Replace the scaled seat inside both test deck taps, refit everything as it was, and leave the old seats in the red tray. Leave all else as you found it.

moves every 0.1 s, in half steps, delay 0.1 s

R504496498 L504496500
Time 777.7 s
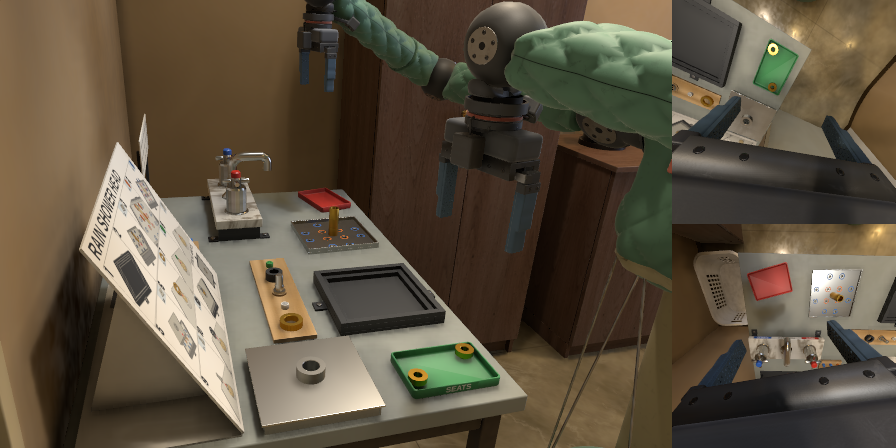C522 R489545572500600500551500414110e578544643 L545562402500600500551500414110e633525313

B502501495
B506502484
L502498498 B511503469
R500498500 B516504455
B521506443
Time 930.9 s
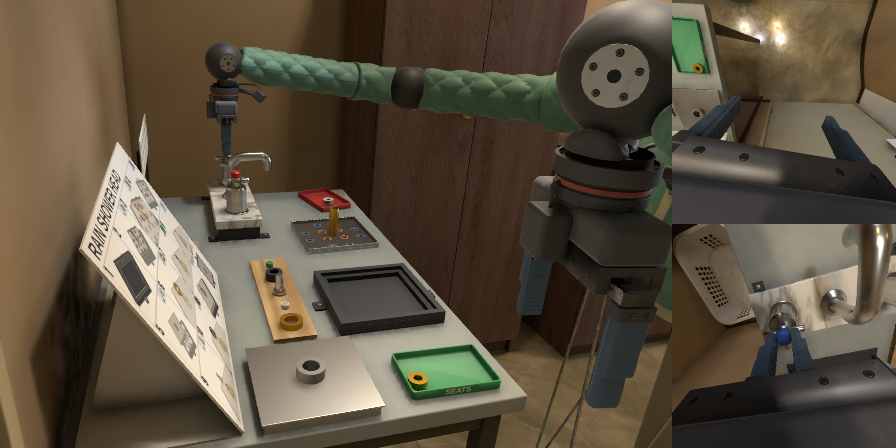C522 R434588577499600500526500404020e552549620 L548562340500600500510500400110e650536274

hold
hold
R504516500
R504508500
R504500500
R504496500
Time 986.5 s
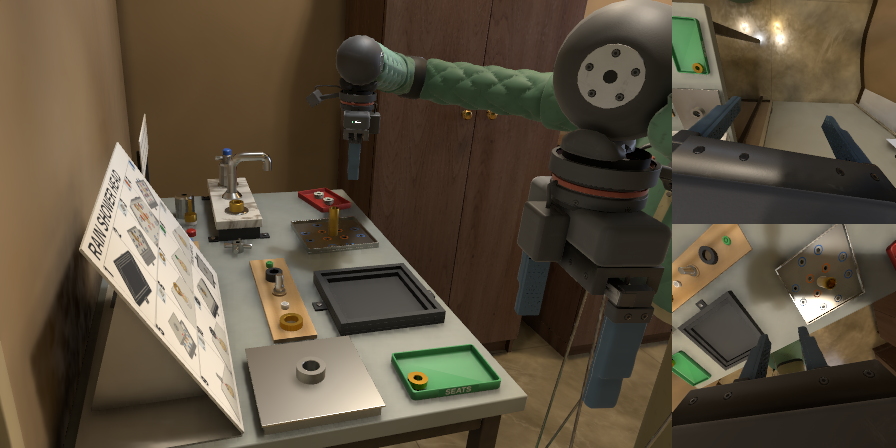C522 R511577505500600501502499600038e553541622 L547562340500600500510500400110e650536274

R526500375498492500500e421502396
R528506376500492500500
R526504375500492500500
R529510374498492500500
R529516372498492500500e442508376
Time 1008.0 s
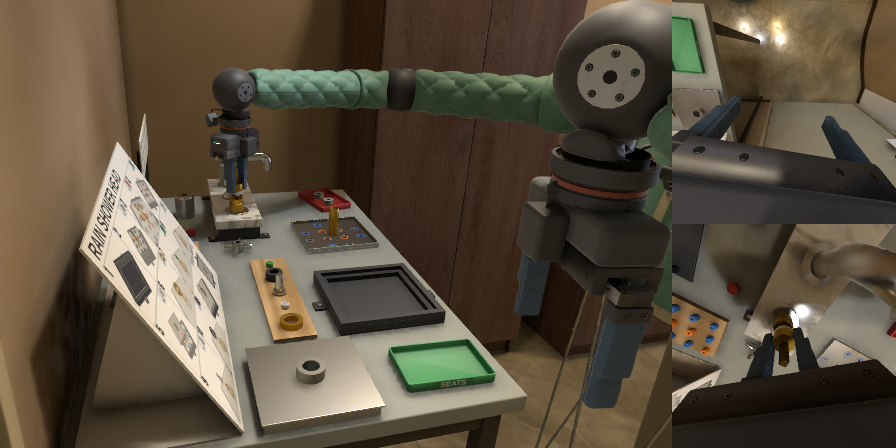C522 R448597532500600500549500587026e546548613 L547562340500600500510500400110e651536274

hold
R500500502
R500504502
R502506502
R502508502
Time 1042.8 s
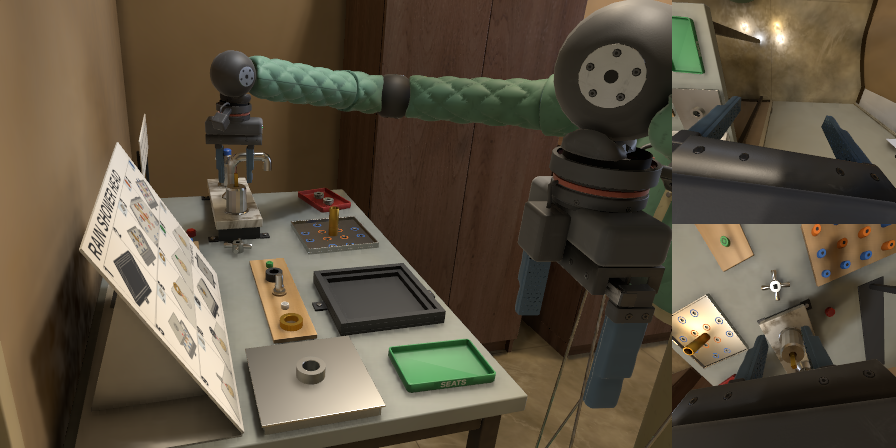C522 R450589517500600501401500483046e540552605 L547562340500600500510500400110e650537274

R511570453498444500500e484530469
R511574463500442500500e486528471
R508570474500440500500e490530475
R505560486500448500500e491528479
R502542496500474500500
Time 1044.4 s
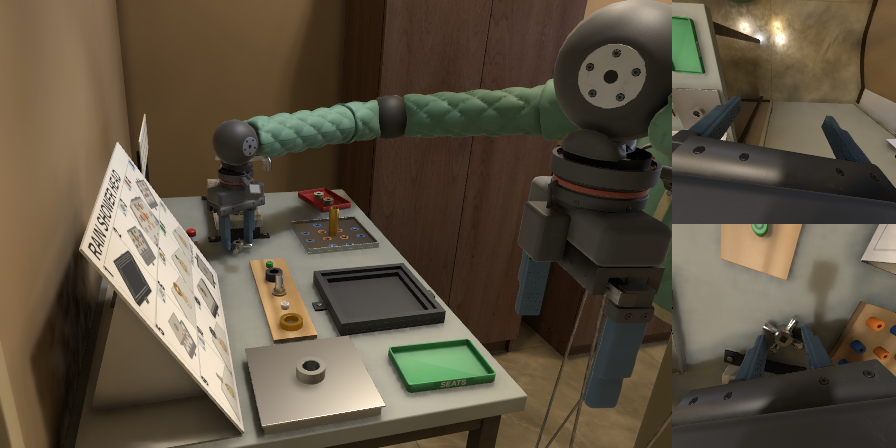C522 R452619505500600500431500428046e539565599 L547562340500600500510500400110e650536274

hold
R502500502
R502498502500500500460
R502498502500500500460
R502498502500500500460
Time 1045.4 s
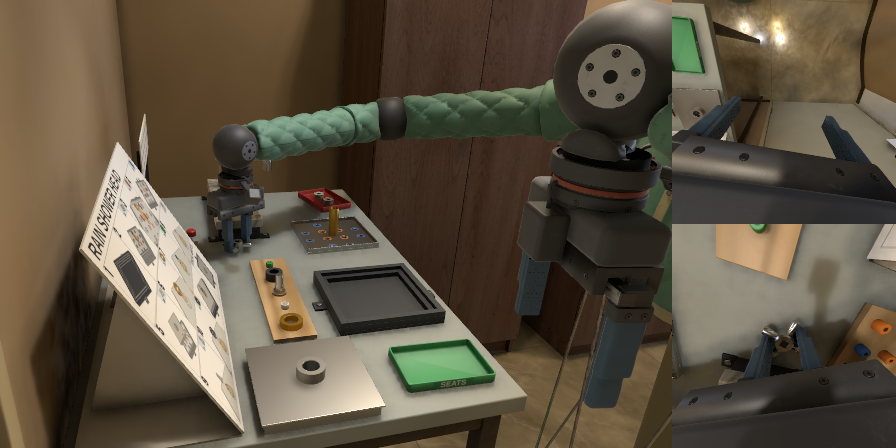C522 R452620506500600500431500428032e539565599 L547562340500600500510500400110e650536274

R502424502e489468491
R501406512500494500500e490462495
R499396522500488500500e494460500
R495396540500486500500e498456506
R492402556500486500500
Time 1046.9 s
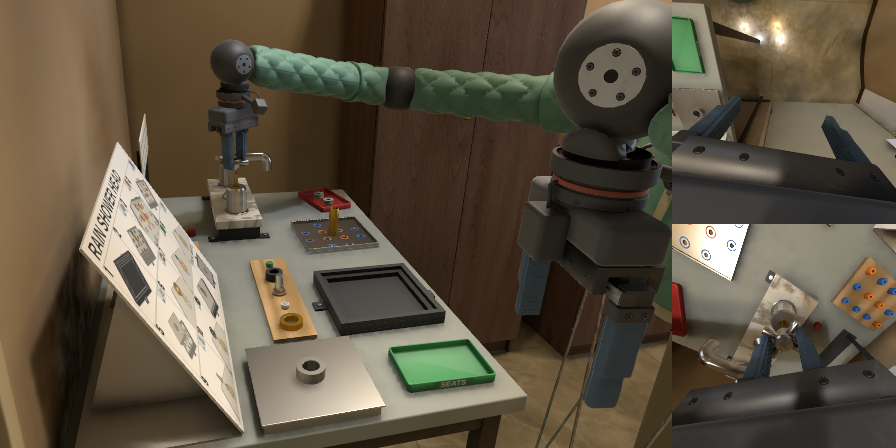C522 R447584532500600500452500412032e545547611 L547562340500600500510500400110e651536274

hold
hold
R504500502
R504504502
R502506502
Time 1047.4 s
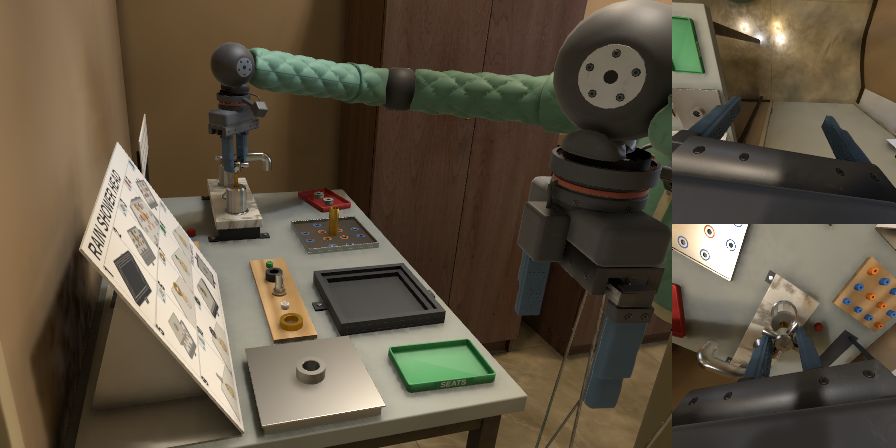C522 R448585532500600500452500412032e545548612 L547562340500600500510500400110e651536274

R502508502
R502512502
R502518502
R502524502
R502530502
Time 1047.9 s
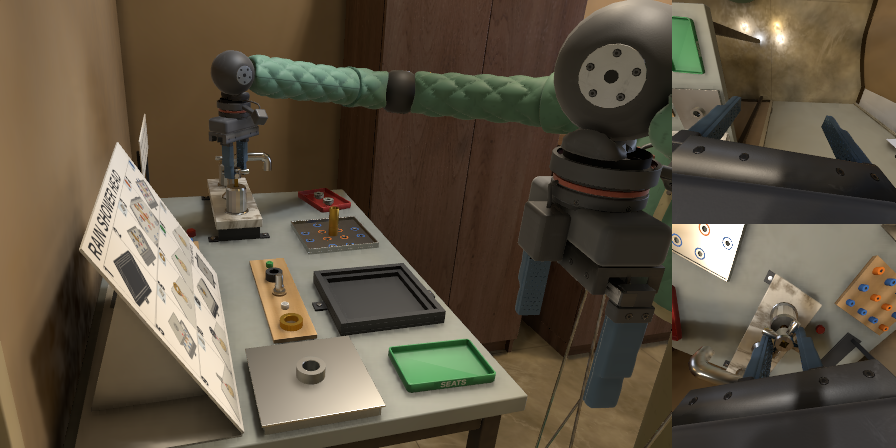C522 R448589532500600500452500412032e545550612 L547562340500600500510500400110e651536274

R502524502
R502510502
R502500500
hold
hold
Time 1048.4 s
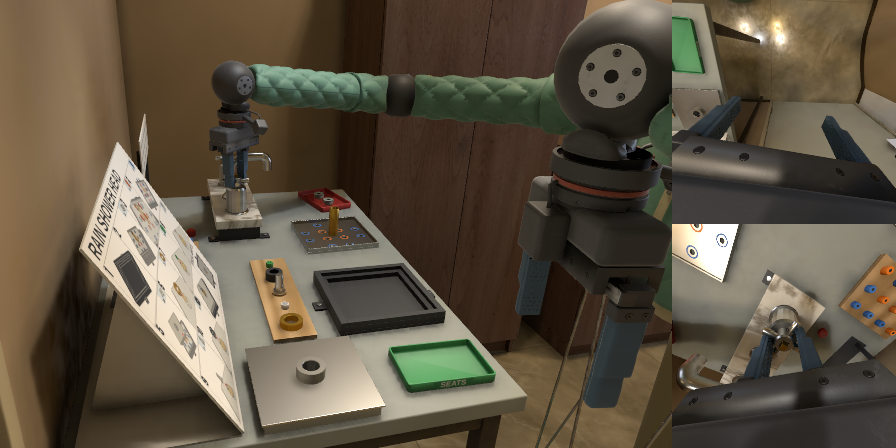C522 R448594532500600500452500412032e545552612 L547562340500600500510500400110e651536274

hold
R502500502500498500514
hold
hold
hold
R502490502
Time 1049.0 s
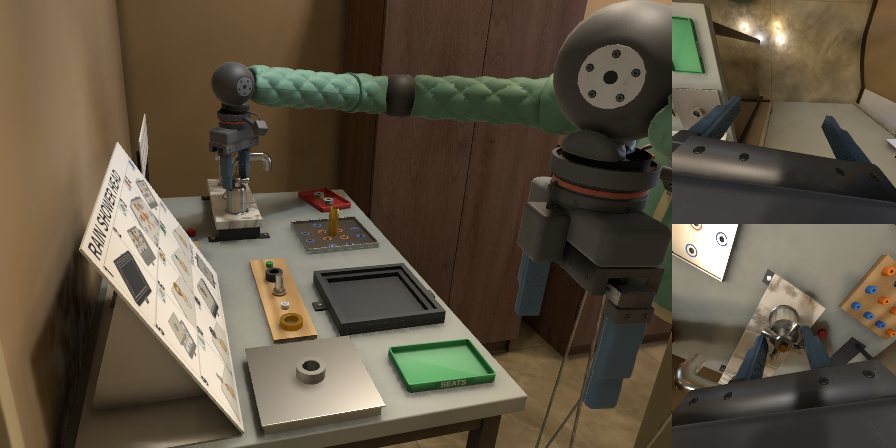C522 R447594532500600500452500412046e545552612 L547562340500600500510500400110e651536274

R504480502
R504472502
R502466502
R498466500500498500494
R490466497500492500500
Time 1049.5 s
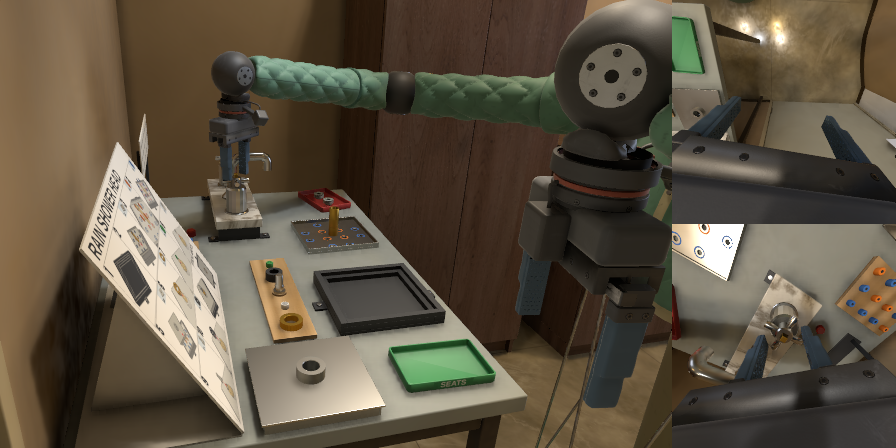C522 R447588532500600500453500412046e545550612 L547562340500600500510500400110e651536274

R474472492500488500500e476488468
R459480487500488500500e465484454
R445496482500488500500
R431512477500488500500
R433534479500488500500
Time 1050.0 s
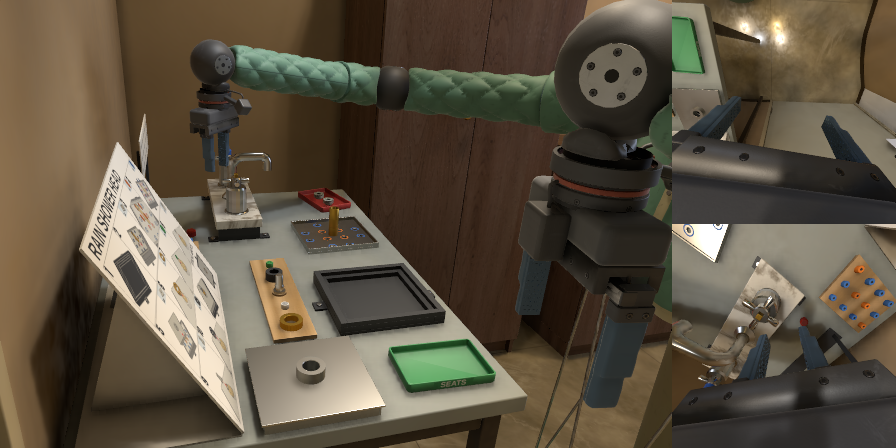C522 R436584527500600500462501407040e539547603 L547562340500600500510500400110e651536274

R443556482500486502500
R457574489500486502500
R474584494500488502500e481536459
R488584499500490502500e488534471
R498578502
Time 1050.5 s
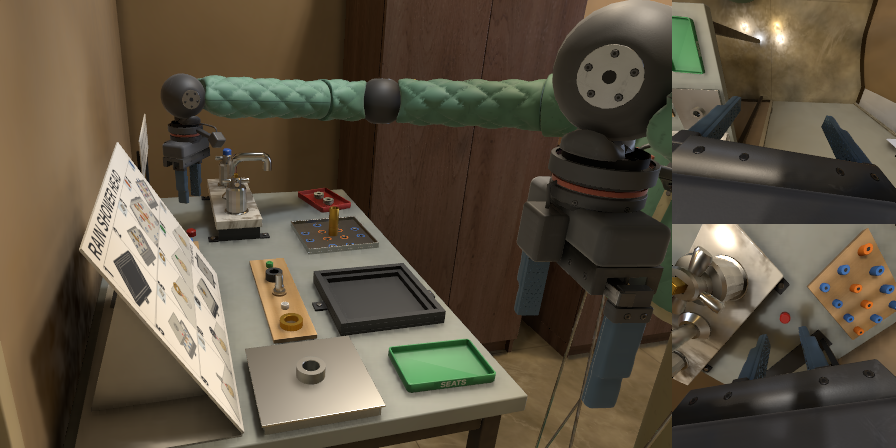C522 R424603523500600500474500403040e532553591 L547562341500600500510500400110e650536274

R500560502
R502542500
R502522500
hold
hold
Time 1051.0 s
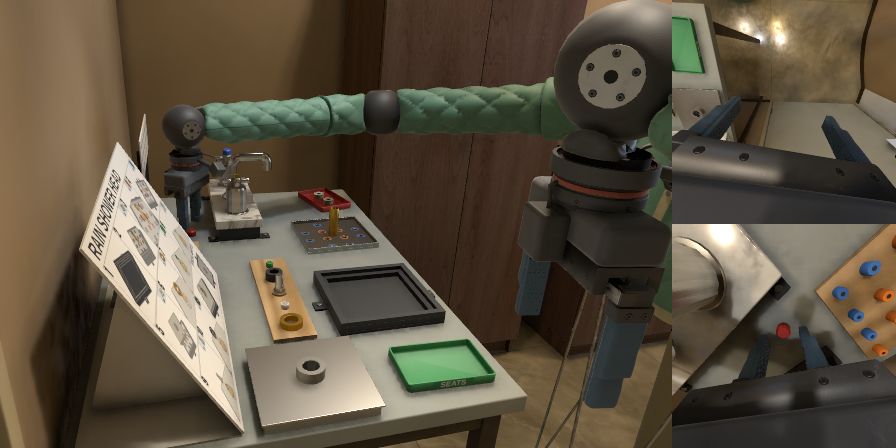C522 R423616523500600500475500403040e532559590 L547562340500600500510500400110e651536274

hold
hold
R502506502
R502514502
R502520502
R502518502
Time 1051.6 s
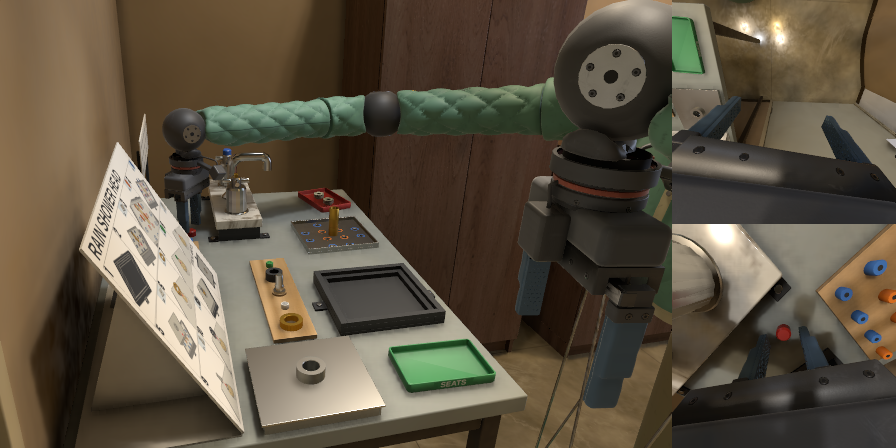C522 R423618523500600500475500403040e532560589 L547562340500600500510500400110e651536274

R502512502
R502506502
hold
hold
R502496502500500500460
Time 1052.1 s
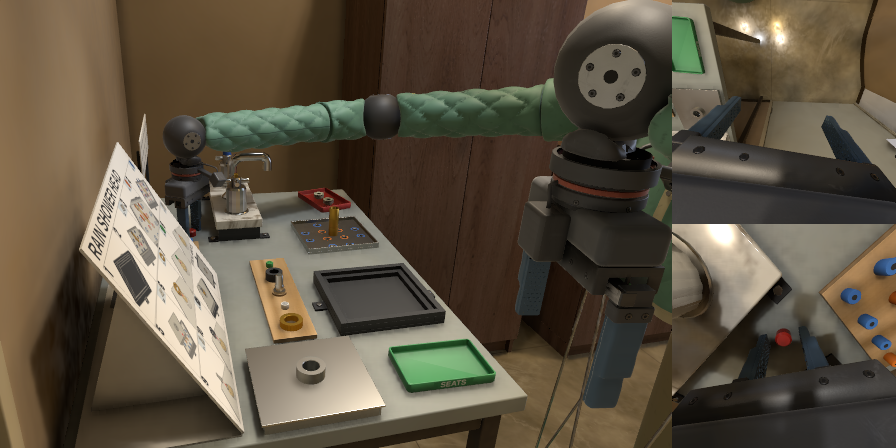C522 R423621523500600500475500403040e532562589 L547562340500600500510500400110e651536274

hold
hold
hold
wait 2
R502484502
R502468502
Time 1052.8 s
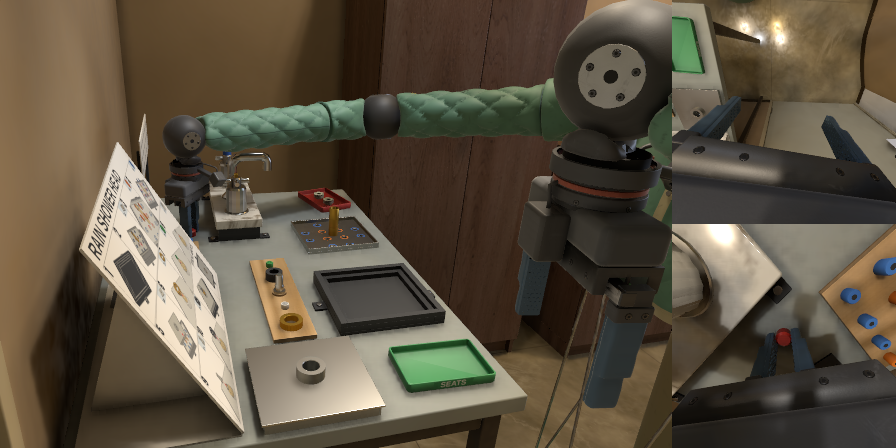C522 R423621523500600500475500403020e532562589 L547562340500600500510500400110e651536274

R504446502e493480489
R506428502e489466489
R510408505
R520400507
R537400513
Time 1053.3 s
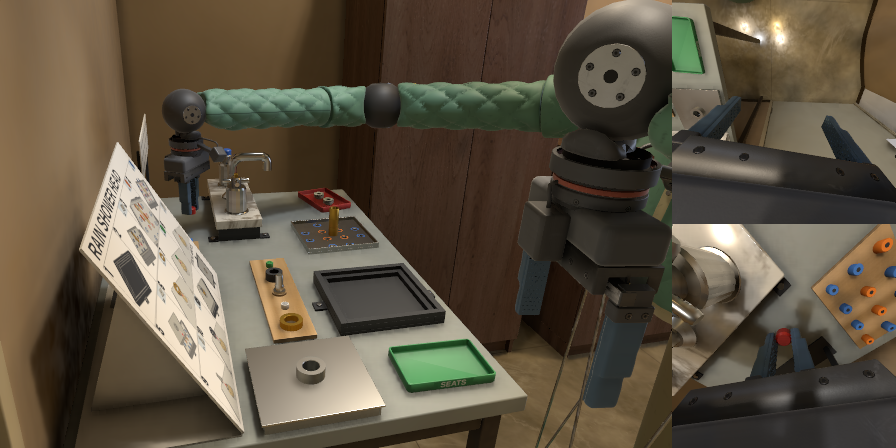C522 R424608523500600501475500403020e532554591 L547562340500600500510500400110e651536274

R551406519
R567424525e523476542
R574444527e529480548
R571468525
R557486520
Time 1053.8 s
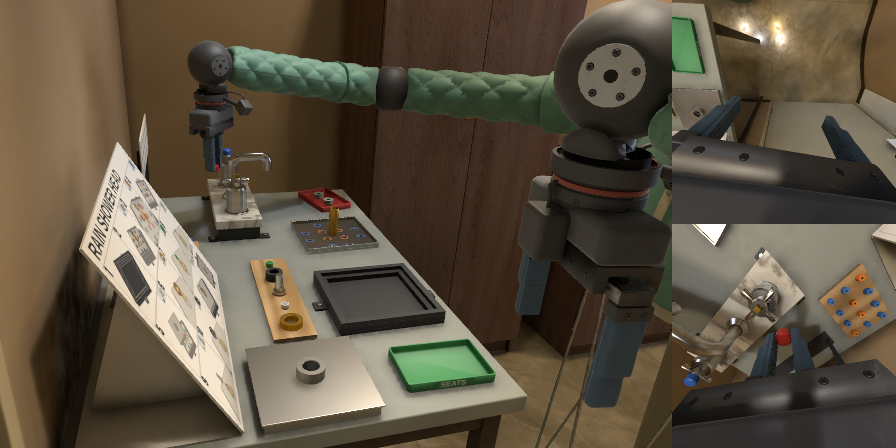C522 R438583529499600501475500403020e539546604 L547562341500600500510500400110e651536274

R537500513
R522510507
R512514505
R506512504
hold
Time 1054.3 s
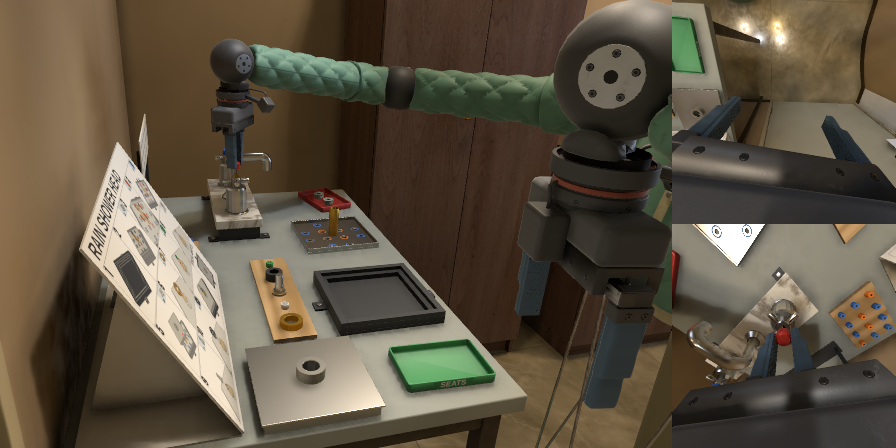C522 R447584531500600500475500403020e544547611 L547562340500600500510500400110e650537274

R502500502
hold
hold
R502502502
R502506502
R502506502
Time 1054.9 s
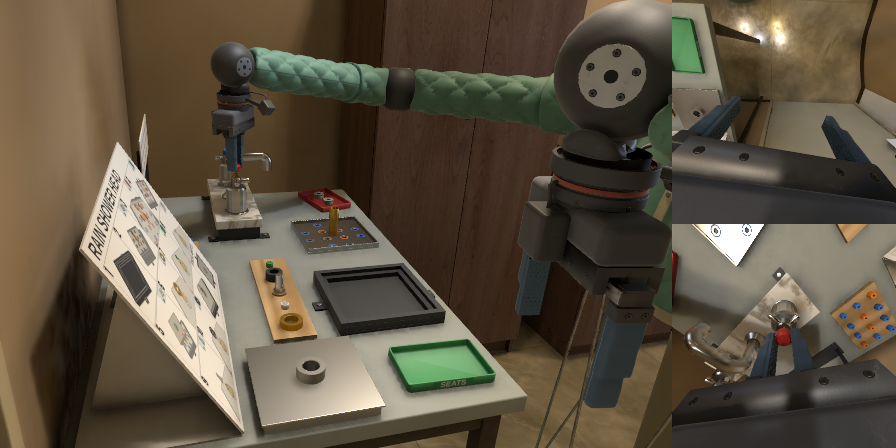C522 R447585532500600500475500403020e545548611 L547562340500600500510500400110e650537274

R502508502
R502508502
R502510502
R502508502
R502504500
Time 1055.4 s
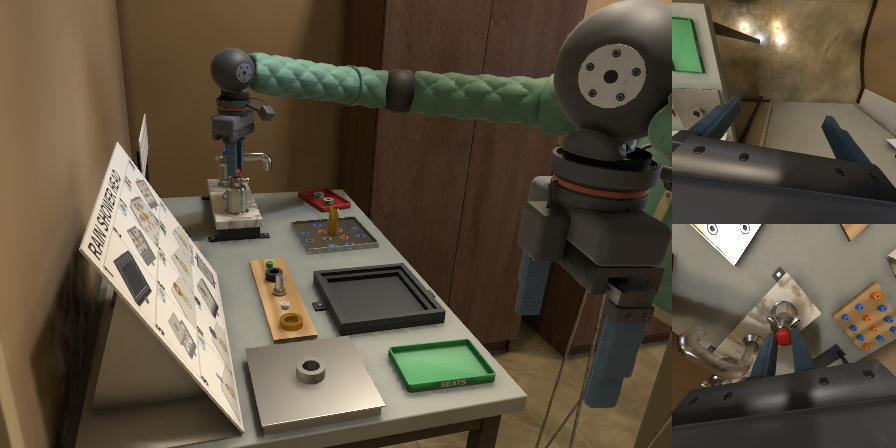C522 R447588532500600501475500403020e545549611 L547562340500600500510500400110e650537274

hold
hold
R502510502498500500500
R502516502
R502520502
R502526502
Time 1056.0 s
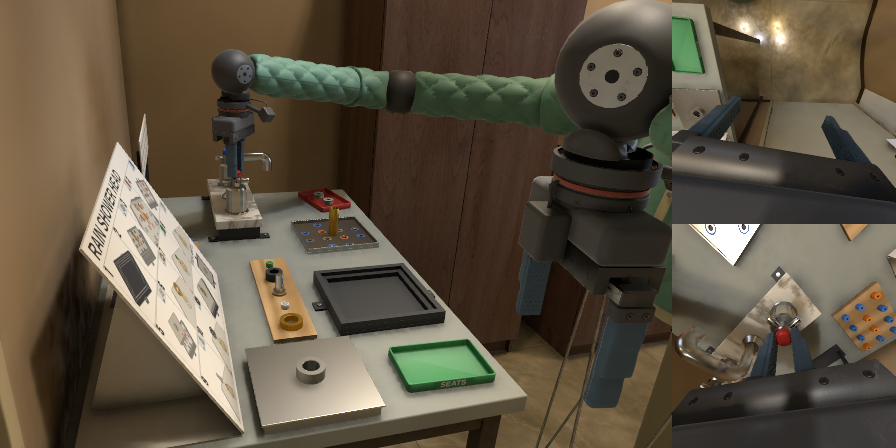C522 R447588532499600500475500403020e545550612 L548562340500600500510500400110e650537274

hold
R502524500
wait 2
R502516500
R502508500
R502500500
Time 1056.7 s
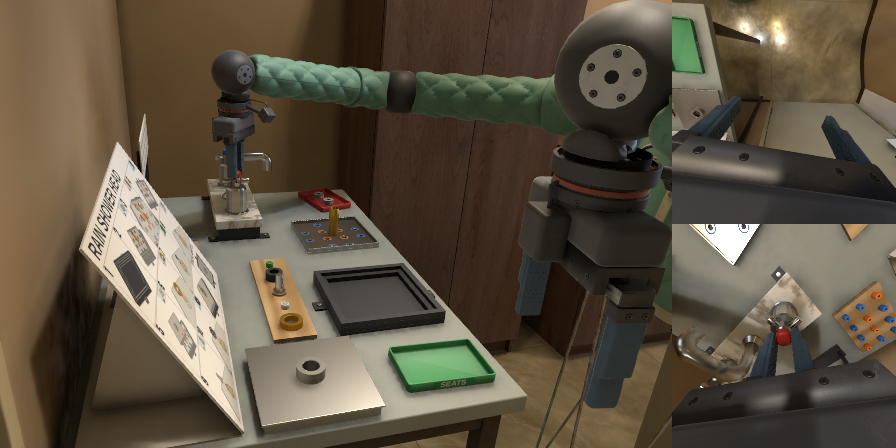C522 R447588532500600500475500403020e545550611 L547562340500600500510500400110e650537274

R502496500e491494489
R504494500
hold
R504494502
hold
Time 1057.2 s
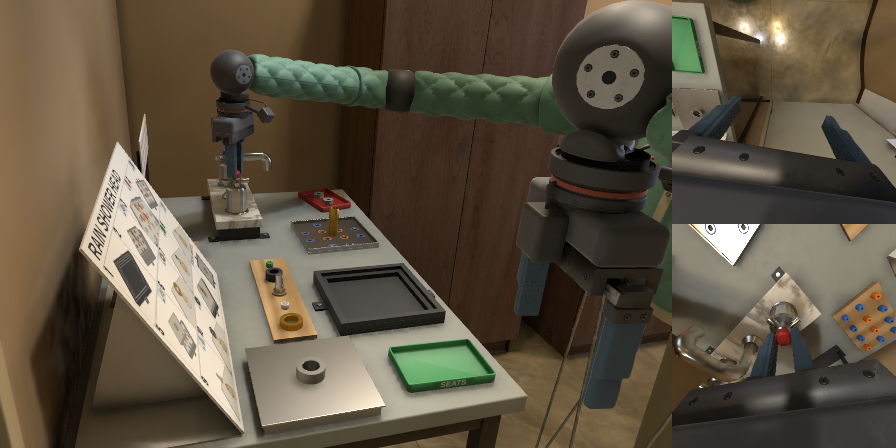C522 R447588532500600500475500403020e545549612 L547562340500600500510500400110e650537274

R502494502500500500520
hold
hold
hold
hold
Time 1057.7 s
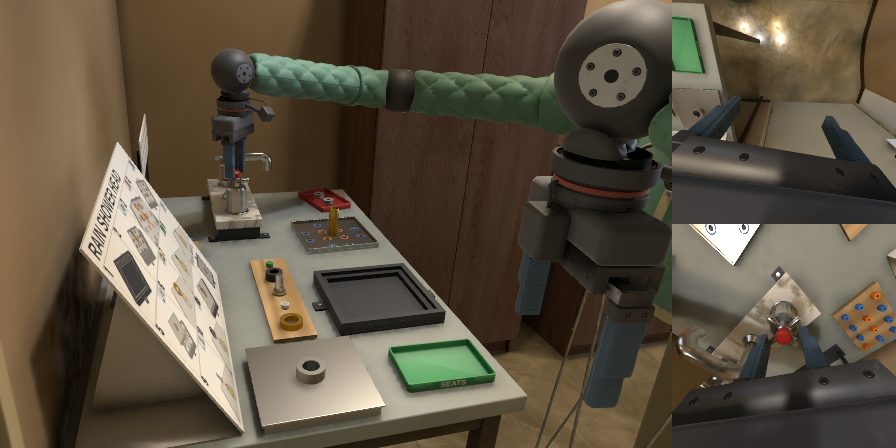C522 R447588532500600500475500403040e545549612 L547562340500600500510500400110e651537274

hold
R502498502
R502492502
R502482502
R504474502
R504470502500500500520
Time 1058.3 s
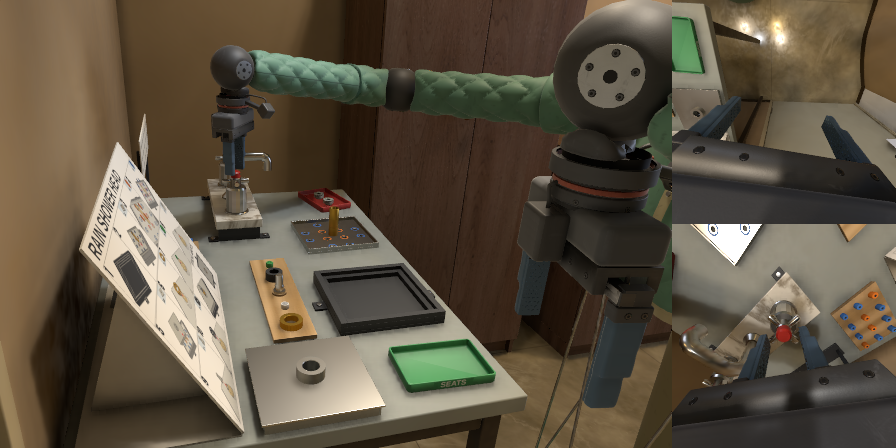C522 R447586532500600500475500403040e545548612 L547562340500600500510500400110e650537274

R510464505
R518460505
R533458510
R547454515
R561454520e522484528
